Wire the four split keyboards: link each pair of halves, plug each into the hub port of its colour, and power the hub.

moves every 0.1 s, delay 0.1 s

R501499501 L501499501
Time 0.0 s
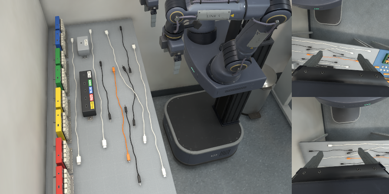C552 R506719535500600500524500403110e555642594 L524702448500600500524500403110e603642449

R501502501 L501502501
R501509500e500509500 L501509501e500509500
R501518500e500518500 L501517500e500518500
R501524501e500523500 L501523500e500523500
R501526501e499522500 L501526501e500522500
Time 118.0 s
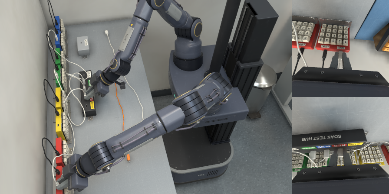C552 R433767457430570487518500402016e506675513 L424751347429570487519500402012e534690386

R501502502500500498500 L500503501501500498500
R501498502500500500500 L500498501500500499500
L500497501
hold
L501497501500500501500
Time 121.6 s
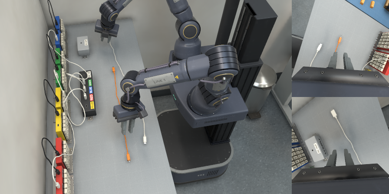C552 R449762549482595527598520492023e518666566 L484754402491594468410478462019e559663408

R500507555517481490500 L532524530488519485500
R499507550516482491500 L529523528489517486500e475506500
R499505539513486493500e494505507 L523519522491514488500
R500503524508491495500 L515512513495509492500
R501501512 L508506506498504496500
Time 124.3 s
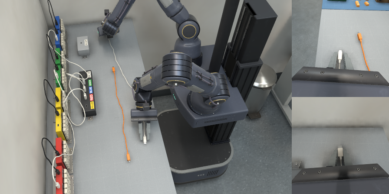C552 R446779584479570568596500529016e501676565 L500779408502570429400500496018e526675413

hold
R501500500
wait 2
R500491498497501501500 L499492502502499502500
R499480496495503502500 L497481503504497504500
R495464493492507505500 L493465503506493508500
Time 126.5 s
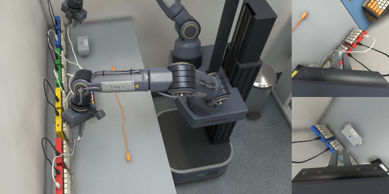C552 R411735542470593520580536453016e502674559 L438735384478593471440464429012e529677405

R511501434488510507500 L499501470509489512500
R511501435488510507500 L501501471509490511500
R511502436488510507500 L502501473508490511500
R511502436488510507500 L502500474508490511500
R512502436488511507500 L502500476509490511500
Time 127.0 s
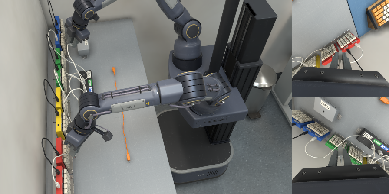C552 R416736506460591506565533431016e503671550 L437736369464591480463466413012e535679397

R515503436488511508500 L502499478509489511500
R518503438487510508500 L502499481509489511500
R520504440487510507500 L502499483509490512500
R523505442487511507500 L502499483509489512500
R526509444487512508500e508499468 L502498481509489512500
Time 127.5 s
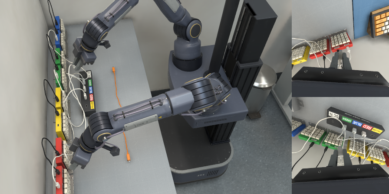C552 R425739472448585496545523414016e504670535 L438737357448585487487477403012e541680391

R528515447487512509500e510500467 L502498480509489512500
R526523455487511508500 L503499478509489512500
R519533465487511507500 L503499477509489511500
R509538477488510507500 L504499478508490510500
R499532489491507505500 L503499484506492508500
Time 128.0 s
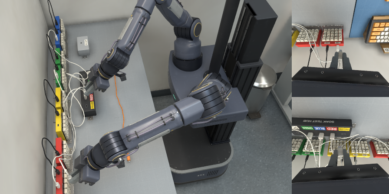C552 R436751448434575490524507403016e510671517 L439737345434574488511494401012e547682386

R495521496493505503500 L502499490504495505500
R495510500 L501498496
L501498500500499501500
hold
L501499501500500500500
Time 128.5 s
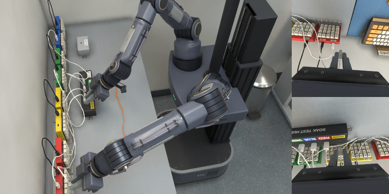C552 R435760445431571488518500402016e511674508 L439736341430570487518500402012e549683384

hold
hold
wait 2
R501499502 L501498503
R500499503
L501498503
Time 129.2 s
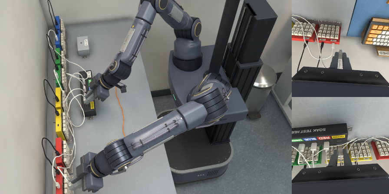C552 R435759446431571488518500402016e510674508 L439737341430571488518500402012e549683384

hold
hold
hold
R502504501500500501500
R502509501
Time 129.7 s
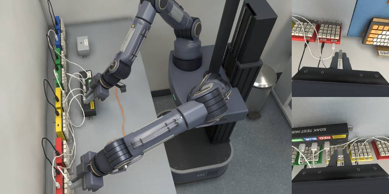C552 R434759446431571488518500402016e510674509 L439736341430571487518500402012e549683384

R502510501499500501500
R501508502
R501506502
R500506501
R500507500
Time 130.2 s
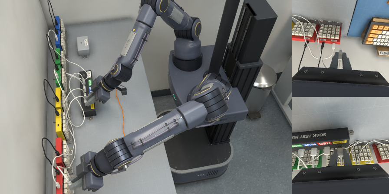C552 R435764446430570487518500402016e511675506 L439736341430571487518500402012e549683384

R501509501
R500512501501500499500
R500515501501500497500
R500514502
R500517502
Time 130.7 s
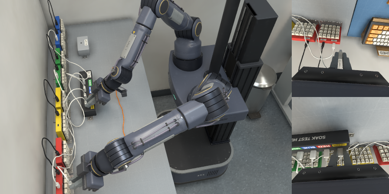C552 R435766446430570487517500402016e510677504 L439736342430571487518500402012e549683384

R500518502501500497500
hold
R501517502
hold
R501516502
R501511502
R501506502500500497500
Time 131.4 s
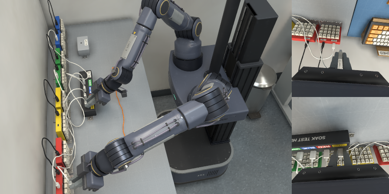C552 R435767446429569487517500402016e511677504 L440736342430571487518500402012e549683384

R501502502500500498500
R502498502500500499500
hold
R502497501500500500500
hold
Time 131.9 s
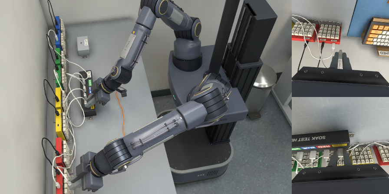C552 R435767446430570487518500402016e511677504 L439737341430571487518500402012e549683384

hold
R502497501500500500510
hold
hold
hold
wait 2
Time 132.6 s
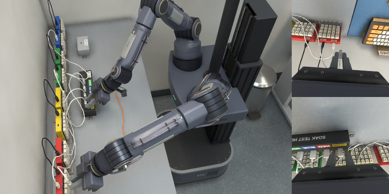C552 R435766446430570488518500402026e511676505 L439736341430571487518500402012e550683384

R500500501
hold
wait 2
R504495502 L500499506
R509491503500499500500 L498498512
R515486506502497499500 L496497521
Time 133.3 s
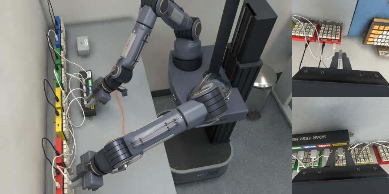C552 R436765446430570488518500402026e511676505 L439737343430571488518500402012e549682385

R520483512505494497500 L495497530
R519483522509489494500 L494497535
R516486534512485491500 L493498536
R513488546515482490500 L492498536
R510490556515482490500 L493498534e497494509
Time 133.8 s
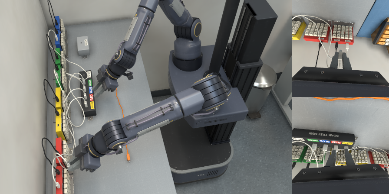C552 R445757457440579486536512408026e513668519 L435736359430571487518500402012e549677391

R508493561515482489500 L494499532e497494509
R507495564515482489500 L494499532
R507497565516482489500 L494499533
R508499563516482490500 L494499534
R509500561516481489500 L493501534
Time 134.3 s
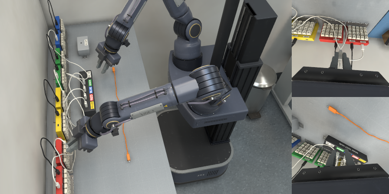C552 R449755490460591494568525431026e513664547 L431736376430570487518500402012e547672397

R509501559516481489500 L492502535
R510502560517480488500 L492503536
R510503559516480489500 L493504535
R509503559516481489500 L492505534
R509504560517481489500 L490506533
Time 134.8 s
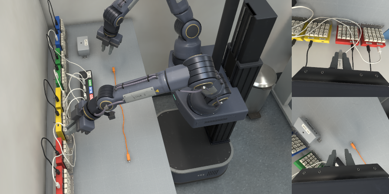C552 R454756521479597510591524467026e518663560 L427737394430570487518500402012e542669405

R508505560517480489500 L485507531
R508506559517480489500 L482507527
R508507557516481490500 L479509522
R507507553515483491500 L478509517
R505506539511487493500 L482508512
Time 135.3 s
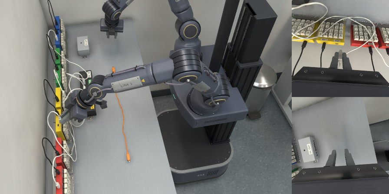C552 R458759552490594534599508506026e521664566 L417742409430571488518500402012e532670413

R503504526508491495500 L488506506
R502502513 L495502502
R502500504501499499500
hold
hold
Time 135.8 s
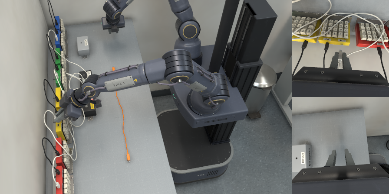C552 R459761562492591541598500518026e522664568 L413744411430571487518500402012e527673415

hold
hold
R501499499 L501499499
R501500498
L501500499
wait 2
R501499500
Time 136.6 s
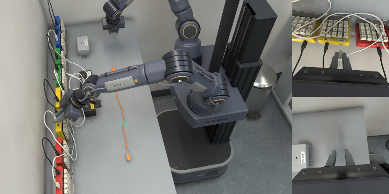C552 R459761561492591541598500518026e521664567 L413744411430571487518500402012e527673415

L501502500
L501508500
L501512499
L501510500
L501508500
L501506500
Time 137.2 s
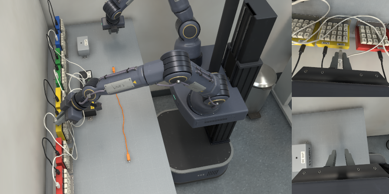C552 R459761561492591541598500518026e521664567 L413749411430571488518500402012e525674415

L501506500
L501507500
L501510500500500499500
L501515499500500497500
L500517499501500496500
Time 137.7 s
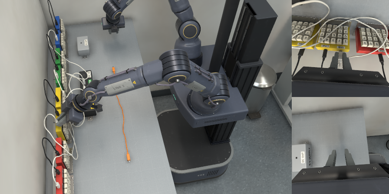C552 R459761561492591541598500518026e521664567 L413751411430570487517500402012e524675416

L501520499
L501522499501500496500
hold
hold
L501521499500499494500
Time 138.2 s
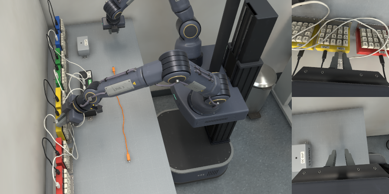C552 R459761562492591541598501518026e521664567 L413752411429569488517501401012e523675415

hold
hold
L501514499501500496500
L501508499501500497500
L502502499500500498500e500503494
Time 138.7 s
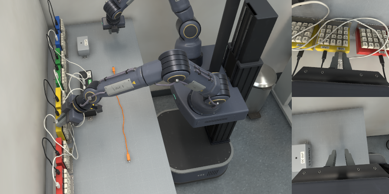C552 R459761562492591541598501518026e521664567 L413752411430570487518500402012e523675416

L502498499500500499500e501501495
L502497500
hold
hold
hold
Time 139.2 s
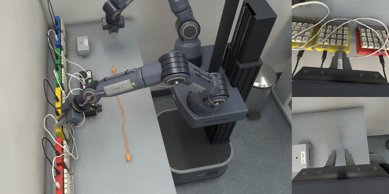C552 R459761561492591541598500518026e521664567 L413752411431571488518500402012e524675415

L502497500500500501510
hold
hold
hold
hold
L501499500
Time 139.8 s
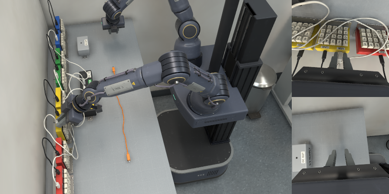C552 R459761561492591541598500518026e522664567 L413751411430570488518500402022e524675415

R500500498500500500492 L502498500
R501499494 L506494501
R502499488501500501500 L513489502499501498496
R503499481 L520485503497504496500
R503499476501500500500e489504495 L527486502495508493500
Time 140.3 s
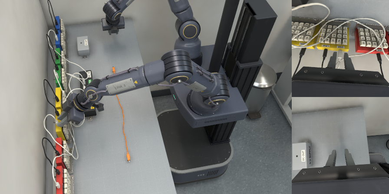C552 R459761559492591542598501518026e521664567 L415749411431571488517499401022e527673415

R502499474501500500500 L531490500492513488500
R502500473 L533494496490517485500
R503499472501500500500 L536497493489519483500
R503499473 L537498491489518483500
R502499474501500500500 L536499491489518483500
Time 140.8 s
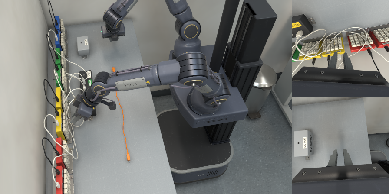C552 R460760545492590544598500518018e515666562 L431744410445583491491483402018e538670408

R502499475 L534501491489518483500
R502500473501500501500 L534502491488519483500
R503500474 L533504492488519483500
R503500474501500500500 L532507492489519483500
R503500474501500500500 L533509492489519483500
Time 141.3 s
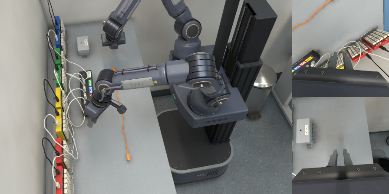C552 R461760531491589545598501518018e509667555 L449745405469594487452472417018e543668406

R502501474501500500500 L532512492488519483500
R502502475501500500500 L531514492488518483500
R503504474501500500500 L530517492488518483500
R503506474501500501500 L529519492488518483500
R502507475501500501500 L529520492488519483500
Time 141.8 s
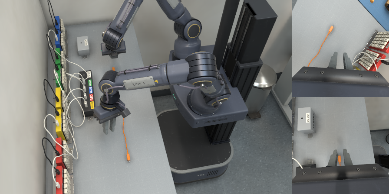C552 R461762517491588547598500518018e504670545 L466752400492596473419478445018e543668407

R502507476 L528521492489518484500
R503508477501500500500 L526523493489517485500
R502507480 L522520494491514487500
R501505486 L516514496494510490500
R501502493 L509507498496506494500
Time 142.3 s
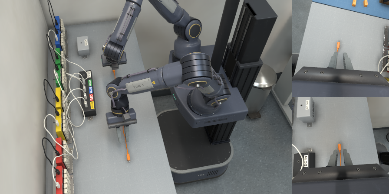C552 R462766504491587549598500518018e499675535 L479764396507589454403496477018e539669407

R501500498 L504503500
hold
R501500501
hold
hold
hold
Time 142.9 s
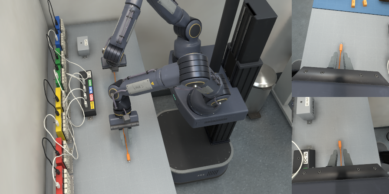C552 R462766502491587549598501518018e498675533 L482766395509587451402500482018e538670408

R501499502 L500499501
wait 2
L501499501
hold
R501501501501500500500 L501500500
R500505504504500501500 L501505497496501500500
R498511508508500502500 L502511493492501499500
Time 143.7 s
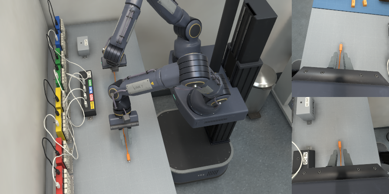C552 R462767502491586550598500518018e498675533 L481766395509586450402500482018e538670408

R497519514513499502500 L502518488486500497500
R496523517517499503500 L502523484483500497500e468519503
R497522516514499502500 L502522485486500498500
R498517512508500502500 L503517489492500499500
R500511508504500501500 L503511494496500499500
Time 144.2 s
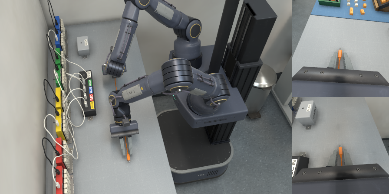C552 R460777509487572568598500519018e493683523 L482777388512572432402500482018e526677409

R501507504501500500482 L502506497499500500482
R500502502 L501502499
L501500500500500500500
hold
hold
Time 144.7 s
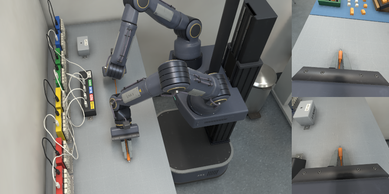C552 R460779511487571569598500519011e492685522 L483779387512571431402500482011e523679409

hold
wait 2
R501493499497502501500 L499493502502498503500
R500485497493504503500 L498484503504495507500
R497474494488507505500 L495473507508490512500
R494467494483510507500 L491466513511486515500
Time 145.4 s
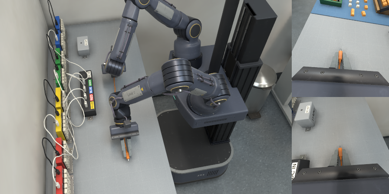C552 R460775509487575565599504515011e494682524 L482775388511575434403494477011e526677409

R490466500480512508500e515478539 L486466523512485517500
R487469508479512508500 L482469533513484519500
R483473517479512508500 L477472546513484519500
R481476523480511508500 L474476554513484518500
R479479528481511508500 L473479560512485518500
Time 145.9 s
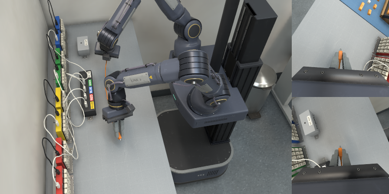C552 R453759513486592537598519489011e503671544 L472759404500589455420473447011e538669410

R479483529482510507500 L474483561512486517500
R479487530483510507500 L474487563512487516500
R479489530483510508500 L473489564512486516500e485502514
R480492530482511508500 L474492565512486517500e484503516
R481495528481511508500 L475495564512485518500e484503519
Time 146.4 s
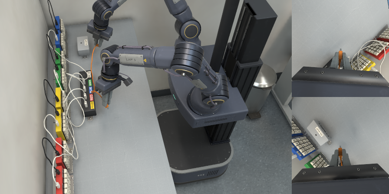C552 R441752528477597509590524463011e514666562 L457751438481594473447467422011e534668417

R483498526481511508500 L476498566512485518500
R485500525482511507500 L478500565512486517500
R486502524482511507500 L478502565512486517500
R486503523482510508500 L478504563512485518500
R484505522481511508500 L477506558513484518500
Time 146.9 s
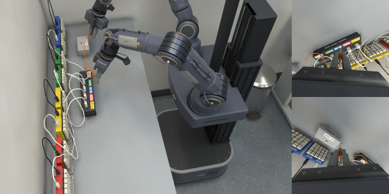C552 R432752542464591482577519439011e522666573 L445751473457589485480474406011e525669431

R481507520480512508500 L476507550513484519500
R475510514480511508500 L472510534513485519500
R471512510481511509500 L469513521512485519500e487512529
R475511505485509507500 L473512508510488514500e488512520
R483507501491506504500 L482508501506493509500
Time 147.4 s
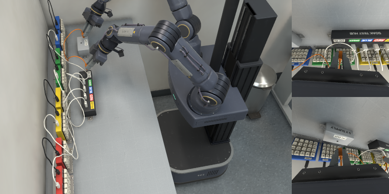C552 R419758551445575462560504420011e519673584 L430757494434574488512495401011e518674451

R491503499495503502500 L491504497503496505500
L497501498
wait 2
L501499498
hold
R501499498 L501499498
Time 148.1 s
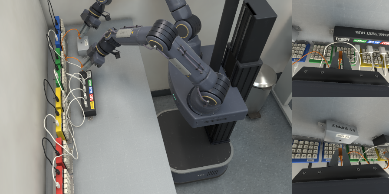C552 R415759551442571459557500418011e516678588 L426759493430571488518500402011e516676455

R502498497 L501499497
L501499497
hold
R501499499
hold
R501501499 L501500499
R500506499501499500500 L501506499
